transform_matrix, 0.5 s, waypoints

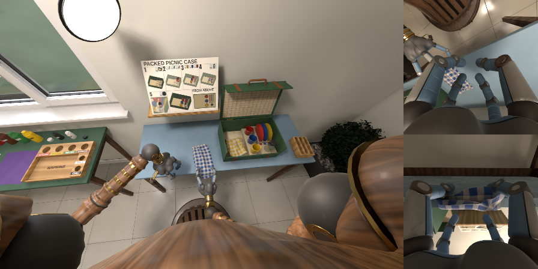R 410 -77 0, 99 -2 -11, 9 71 70, 105, tips 0 -62 179, 62 0 179, 0 62 179, -62 0 179. L 402 146 147, -1 -18 -98, -25 95 -17, 40, tips 0 30 179, 29 0 179, 0 -29 179, -29 0 179. Base. Camera 101 -8 1006, 54 -7 -84, -13 -99 0
right matrix: -0.061 0.090 0.994 0.410 0.704 0.710 -0.021 -0.077 -0.708 0.699 -0.107 0.000; gripper: 0.105; thumb: 0.000 -0.062 0.179; index: 0.062 0.000 0.179; middle: 0.000 0.062 0.179; ring: -0.062 0.000 0.179
left matrix: -0.969 -0.246 -0.006 0.402 -0.241 0.954 -0.176 0.146 0.049 -0.170 -0.984 0.147; gripper: 0.040; thumb: 0.000 0.030 0.179; index: 0.029 0.000 0.179; middle: 0.000 -0.029 0.179; ring: -0.029 0.000 0.179
base: 0.000 0.000 0.000

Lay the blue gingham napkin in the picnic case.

right matrix: -0.063 0.091 0.994 0.403 0.704 0.710 -0.020 -0.076 -0.708 0.698 -0.109 -0.001; gripper: 0.049; thumb: 0.000 -0.034 0.171; index: 0.024 0.000 0.166; middle: 0.000 0.024 0.166; ring: -0.024 0.000 0.166
left index: 0.030 0.000 0.179; middle: 0.000 -0.030 0.179
